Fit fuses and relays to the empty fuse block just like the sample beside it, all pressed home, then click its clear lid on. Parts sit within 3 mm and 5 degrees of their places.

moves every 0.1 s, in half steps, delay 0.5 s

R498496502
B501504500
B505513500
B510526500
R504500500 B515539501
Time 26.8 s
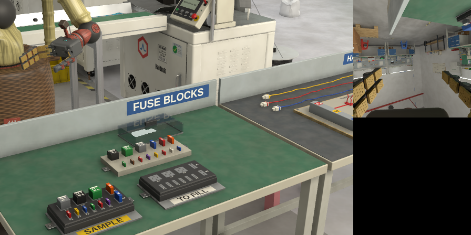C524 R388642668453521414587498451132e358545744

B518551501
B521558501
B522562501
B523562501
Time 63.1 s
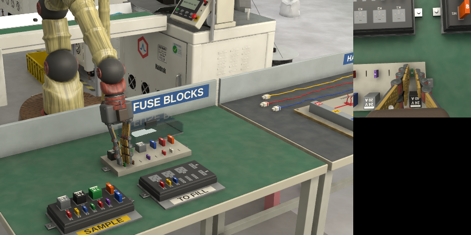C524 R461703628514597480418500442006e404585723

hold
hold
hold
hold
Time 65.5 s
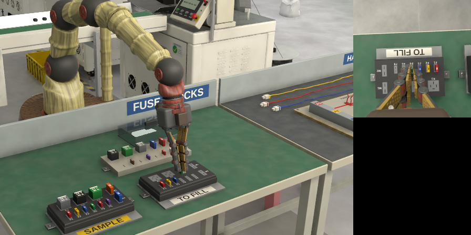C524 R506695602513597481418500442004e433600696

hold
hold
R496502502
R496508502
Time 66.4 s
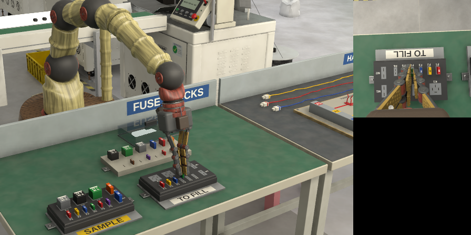C524 R506697602514597480418500442004e433600695

R496530502
R496532502
R496530502
R496514502
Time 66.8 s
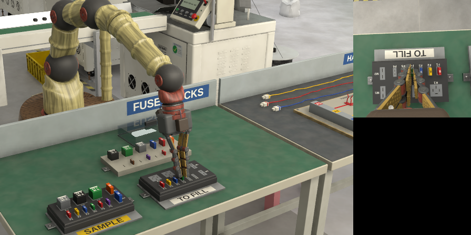C524 R506699602514597480418500442004e433601695

R498498502
R496494502
hold
hold
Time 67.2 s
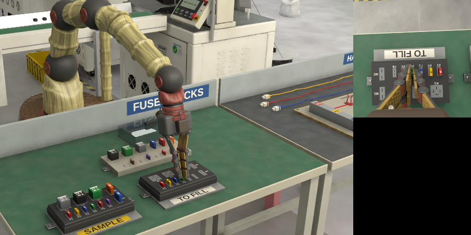C524 R506699602514597480419500442004e433602694

R496494502500500500510
R496494502500500500507
hold
hold
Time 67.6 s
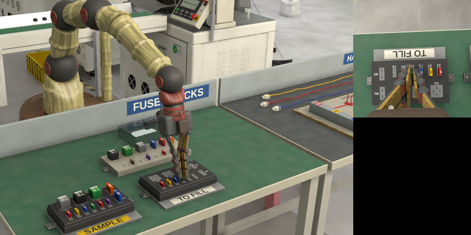C524 R506699601514597481419500442004e433601695

hold
hold
R500490500
R498476500e504508496
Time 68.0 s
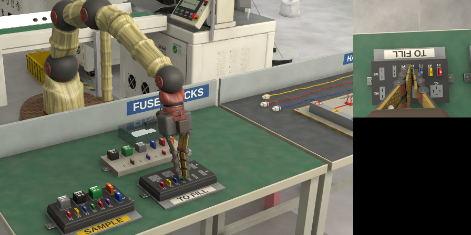C524 R506699601514597481419500442009e433601695

R493466513500500500504
R485466537
R479470562
R473480584
R468490598500500500500
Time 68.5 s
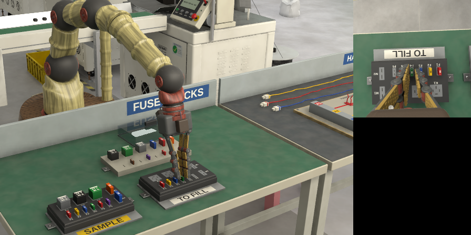C524 R506698601514597481419500442013e433601695

R467496602
R465500599
R467502600
R466508597
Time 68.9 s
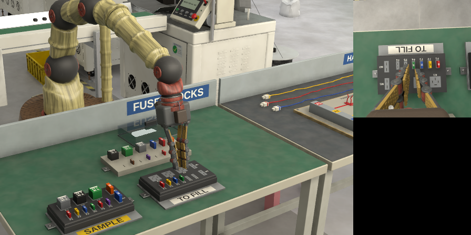C524 R504693610514597480419500442013e428594704

R468514598
R471526582
R481536557
R489542529
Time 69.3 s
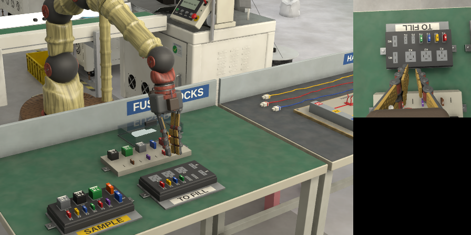C524 R498692630514597479419500442017e419586718

R495534510
R498522502
hold
R498498502
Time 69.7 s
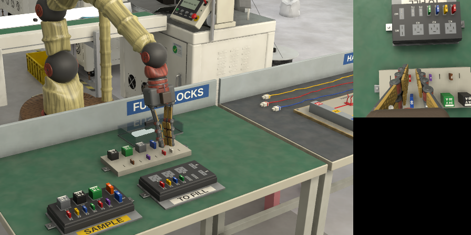C524 R492696648514597479419499442017e413583728

hold
hold
R498496500500500500483
hold
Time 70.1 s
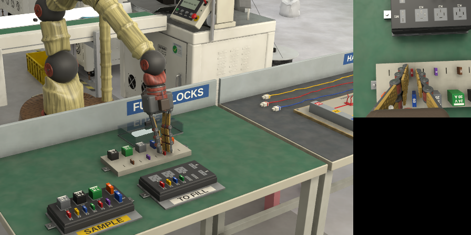C524 R491703650514597480419500442017e414585727

hold
Re498512502
hold
hold
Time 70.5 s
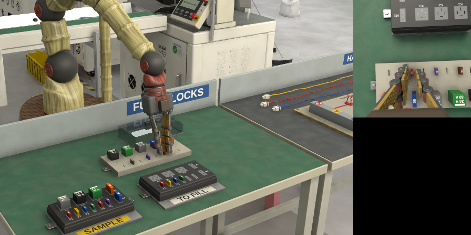C524 R491703650514597480419500442017e414585727

hold
hold
hold
hold
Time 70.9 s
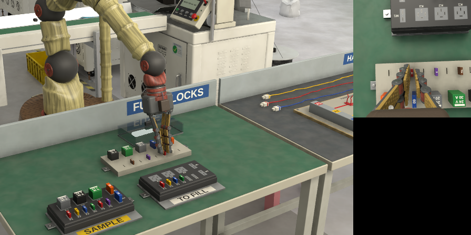C524 R491703650514597480419500442005e414585727

hold
hold
hold
hold
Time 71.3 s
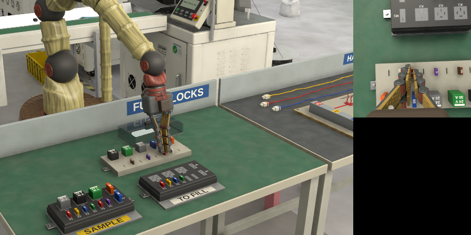C524 R491703650514597480419500442004e414585727

R498484502
R498470500
R503452490
R508444477
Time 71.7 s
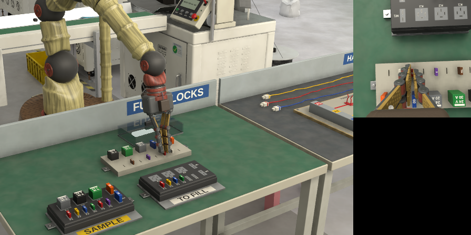C524 R491703650514597480419500442004e414585727

R520448450
R532462426
R540478409
R540486405
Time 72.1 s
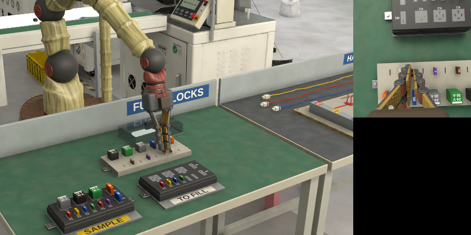C524 R492698649514597480419500442004e413584728

R538492407
R538492407
R540498407
R540504409
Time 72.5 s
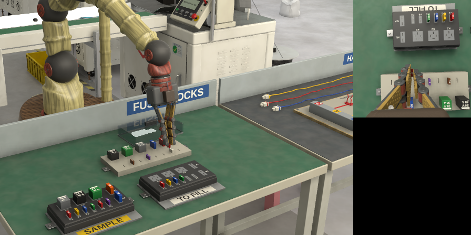C524 R498691636513597481419500442004e419586720

R530516428
R520522452
R508522477
R501514494
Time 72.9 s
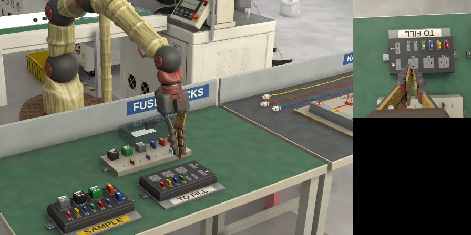C524 R506690616513597481419500442004e429593706

R498508502
hold
hold
hold
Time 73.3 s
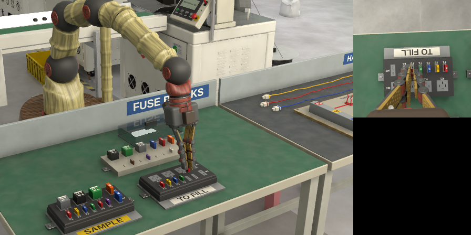C524 R511695605513597481418500442004e435600697

hold
R496502502
R496508502
R498512502
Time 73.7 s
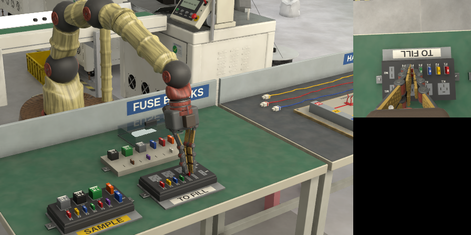C524 R511697605513597480419500442004e435600697

R498514500
R498520500
R498526500
R498530502
R498530502
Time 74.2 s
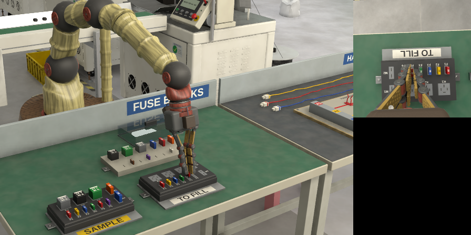C524 R511698605513597480418500442004e435601696

R498532502
R498530502
R498514502
R498498502
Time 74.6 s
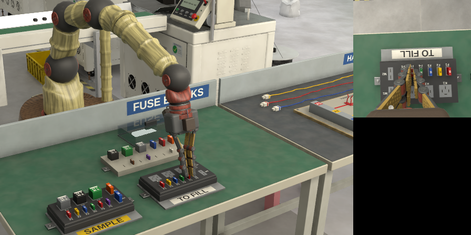C524 R511699605514597480419500442004e436602696

R496494502
hold
hold
R498494502500500500510
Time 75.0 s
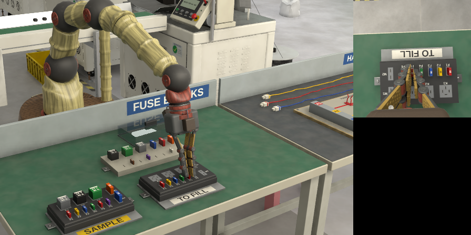C524 R511699605514597480419500442004e436602696

R498494502500500500507
hold
hold
hold
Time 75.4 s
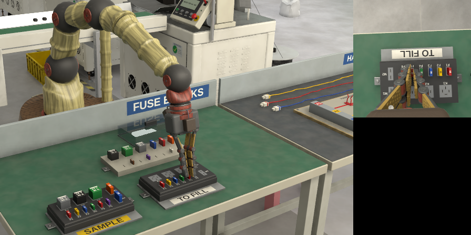C524 R511699605513597481419500442004e436601696

hold
R496490500
R496476502
R489464511500500500504
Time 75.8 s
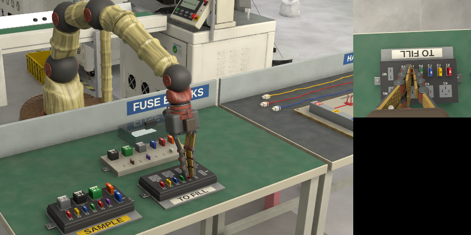C524 R511699605513597481419500442010e436601696

R476464528
R458472547
R440482563
R432490572
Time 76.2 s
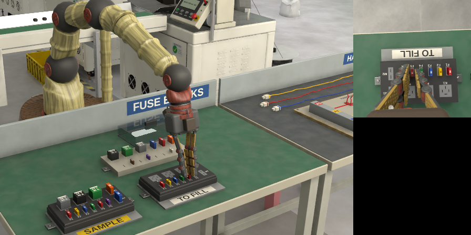C524 R511699605513597481419500442013e435601696

R429496576500500500500
R431500574
R433502575
R433508575
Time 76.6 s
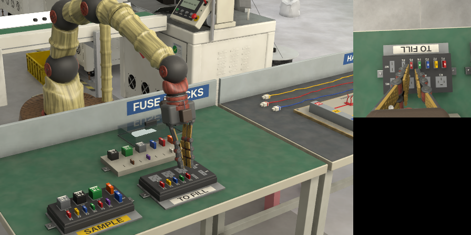C524 R506693611513597480419500442017e429593704

R433514575
R443526561
R460536541
R480540520502500500500
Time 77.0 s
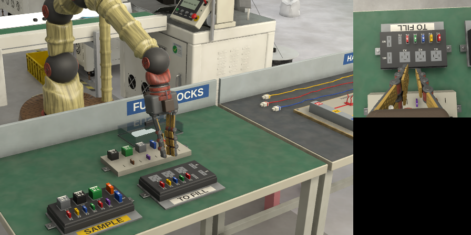C524 R492692626514597480419500442017e417585717

R491534507
R496520502
R496508502
R498498502
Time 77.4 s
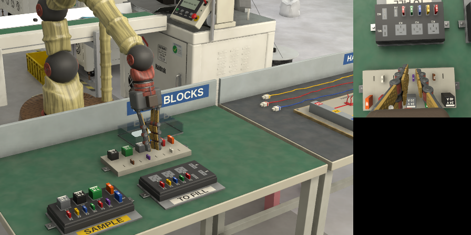C524 R480696640514597480419500442017e409582726

hold
hold
R498496502500500500483
hold
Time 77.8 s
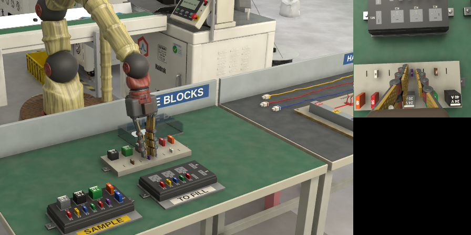C524 R479703641514597480419500442017e410583725

hold
hold
hold
hold
hold
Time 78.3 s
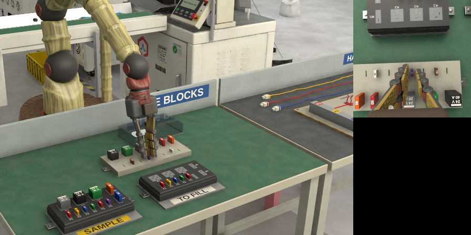C524 R479703641514597480419500442017e410583725

hold
hold
hold
hold
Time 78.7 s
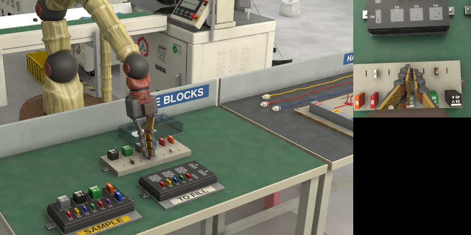C524 R479703641514597480419500442005e410583725

hold
R498486500
R500470500
R507452493
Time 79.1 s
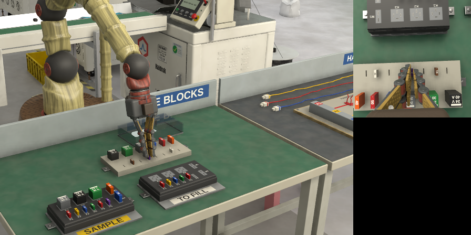C524 R479703641514597480419500442004e410583725

R517442483
R539448463
R561462445
R574480434
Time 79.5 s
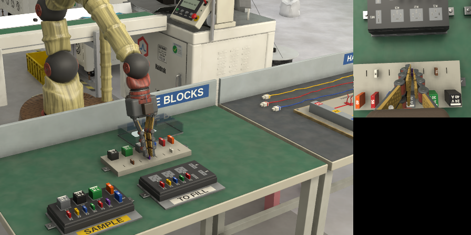C524 R479701641514597480419500442004e409582726

R576486432
R576490434
R576492434
R576498434
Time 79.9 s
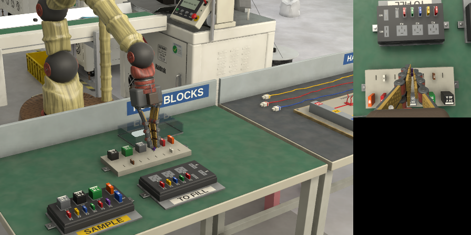C524 R487691634513597481419500442004e414582721

R572504434
R557516447
R539524463
R517522483
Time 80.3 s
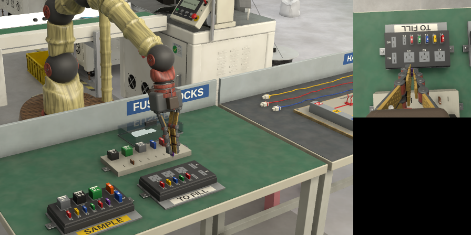C524 R502690620513597481419500442004e426589709

R504514496
R496506502
R496502502
hold
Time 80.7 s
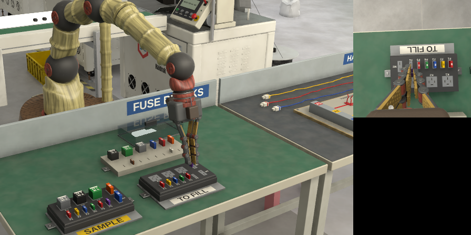C524 R515694609513597481419500442004e436598698

hold
hold
hold
R498500502
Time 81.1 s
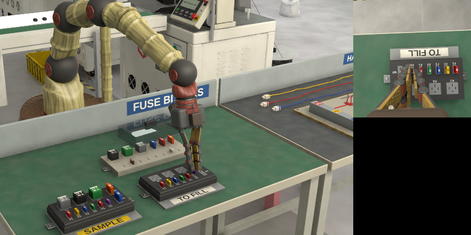C524 R515697608514597480419500442004e437599698

R498506502
R498512502
R498514502
R498520502
R498526502
R498534502
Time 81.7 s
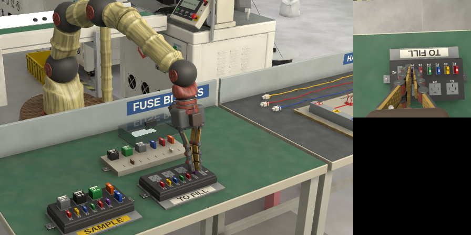C524 R516697608514597480419500442004e437599698

R498538502
R498540502
R498536502
R498512502
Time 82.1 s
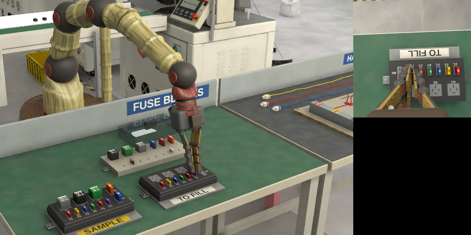C524 R516698608514597480418500442004e438600697

R498496502
R498492502
hold
hold
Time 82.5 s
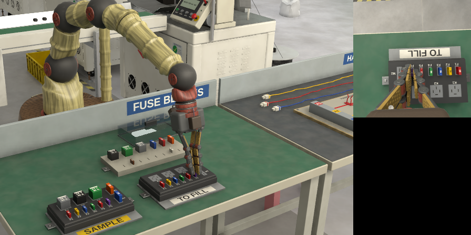C524 R516700608514597479419500442004e438601697

R498492502500500500510
R498492502500500500507
hold
hold
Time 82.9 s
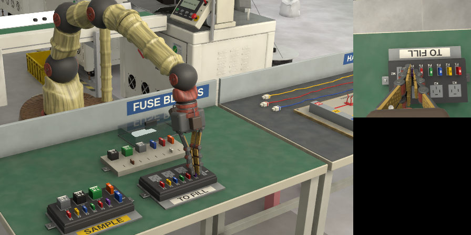C524 R516700608513597481419500442004e438600697

hold
hold
R496490500
R496476502
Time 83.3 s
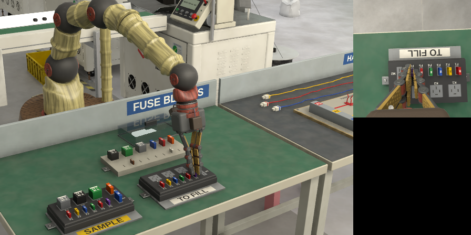C524 R516699608513597480418500442006e438600697

R487466511498500498523
R471466530
R452474550498500498500
R436480567496500498500
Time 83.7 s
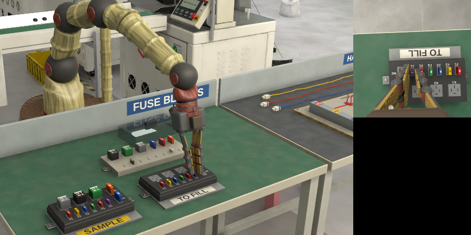C524 R516699608513597481419500442013e438600697

R425490576496500498500
R423494580496500498500
R425498578
R425500578498500498500
